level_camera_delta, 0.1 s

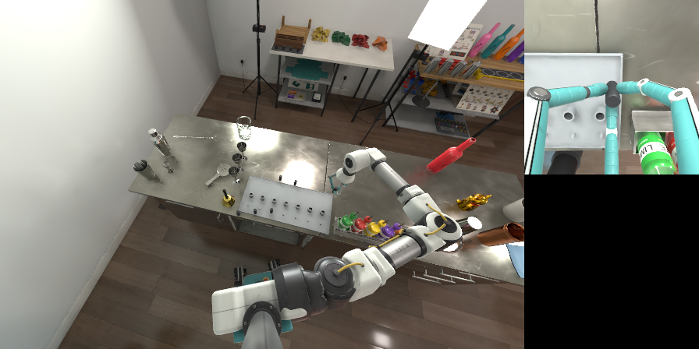R 396 1008 479, 0 100 1, 71 1 -71, 12, tips 0 -12 199, 11 7 199, -11 6 199. Base. Camera 1146, -1 87 50, 100 1 0

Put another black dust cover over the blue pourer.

R552474462499500500488t500508498i488492495m510495496 B500500500
